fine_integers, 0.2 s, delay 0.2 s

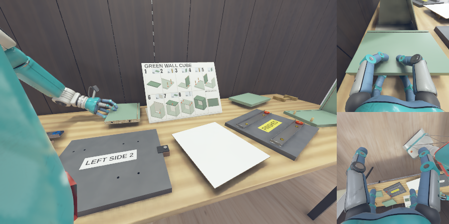R 305 -455 530, 0 0 -100, 0 100 0, 126, tips 0 -73 123, 72 0 123, 0 72 123, -72 0 123. L 315 654 36, 77 -47 -43, -11 -77 63, 23, tips 0 19 122, 21 0 123, 0 -18 123, -18 0 122. Base. Head 46 26. Camera 140 66 291, 63 65 -43, 72 -70 0
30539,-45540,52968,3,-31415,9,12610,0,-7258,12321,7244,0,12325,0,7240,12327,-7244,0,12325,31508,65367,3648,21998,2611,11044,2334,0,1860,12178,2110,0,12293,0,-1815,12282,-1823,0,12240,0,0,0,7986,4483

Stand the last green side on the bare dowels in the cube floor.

30578,-45509,52975,3,-31410,12,12610,0,-7253,12323,7235,0,12329,0,7235,12329,-7235,0,12329,31598,65303,4468,22159,2639,10886,685,0,-422,10773,-1530,0,9720,0,1588,9781,1515,0,9762,3,0,3,7971,4479
